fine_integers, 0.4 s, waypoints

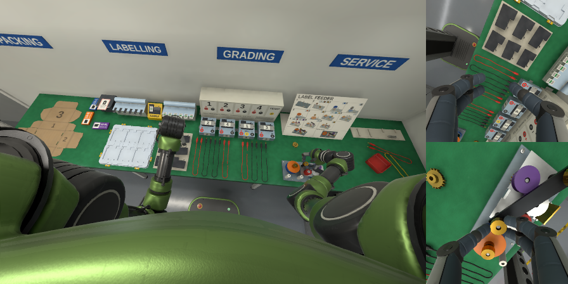R 433 -535 92, 0 0 -100, -80 -61 0, 21, tips 0 -19 145, 12 20 146, -12 19 147. L 423 199 310, 0 0 -100, 93 37 0, 38, tips 0 28 145, 12 -27 147, -12 -27 147. Base. Camera 94 4 1010, 42 4 -91, 10 -100 0
43325,-53490,9189,28144,-13948,0,2082,0,-1876,14488,1152,1955,14615,-1151,1877,14693,42306,19906,31030,-17628,-26003,2,3820,0,2820,14523,1152,-2692,14680,-1151,-2728,14696,0,0,0

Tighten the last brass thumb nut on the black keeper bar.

43130,-51582,13882,27793,-14607,13,4209,0,-3095,14471,1152,3045,14604,-1151,3133,14577,42292,19914,31040,-17632,-26010,-1,3833,0,2830,14521,1151,-2667,14673,-1151,-2739,14690,4,1,1
